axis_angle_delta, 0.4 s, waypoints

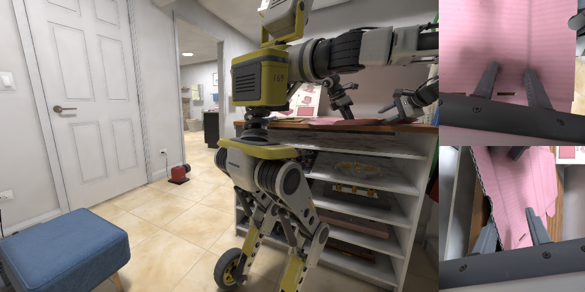R 500 -199 888, 34 78 -52, 32 42 85, 41. L 452 -89 868, 34 -35 -87, -73 -68 0, 41. Base. Camera -551 -475 957, 54 81 -22, 83 -56 -2

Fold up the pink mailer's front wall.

right position: -0.4 -0.7 -1.4; rotation: 0.61 -0.79 0.05 1.3; gripper: 0.0
left position: -0.3 -0.1 1.1; rotation: 0.54 0.74 -0.40 1.2; gripper: 6.7
base: 0.0 0.0 0.0
